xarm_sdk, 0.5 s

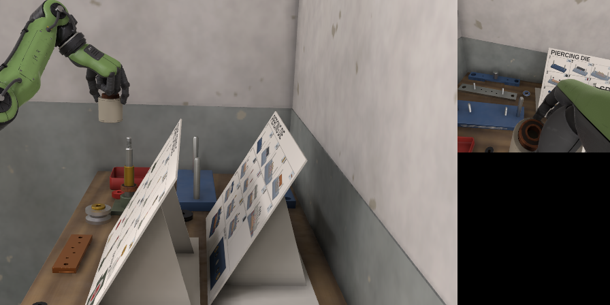R 461 -334 272, 32 12 -94, 34 -94 0, 32, tips 15 14 124, 15 78 126, 6 44 63, -10 42 56. Base. Camera -556 -1371 518, 80 55 -25, 57 -82 3
arm.set_servo_cartesian([460.5, -333.5, 272.2, 179.9, -20.1, 19.9])
arm.set_gripper_position(284)
arm.move_thumb(14.5, 14.1, 124.4)
arm.move_index(14.6, 77.9, 125.6)
arm.move_middle(6.4, 44.4, 62.7)
arm.move_ring(-9.9, 42.2, 56.3)
base.move(0.0, 0.0, 0.0)

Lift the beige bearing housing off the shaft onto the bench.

arm.set_servo_cartesian([450.8, -298.2, 186.8, 180.0, -20.3, 35.4])
arm.set_gripper_position(150)
arm.move_thumb(16.3, 39.9, 119.3)
arm.move_index(17.5, 53.4, 120.4)
arm.move_middle(6.4, 44.4, 62.6)
arm.move_ring(-9.9, 42.3, 56.2)
base.move(-0.1, 0.0, 0.0)
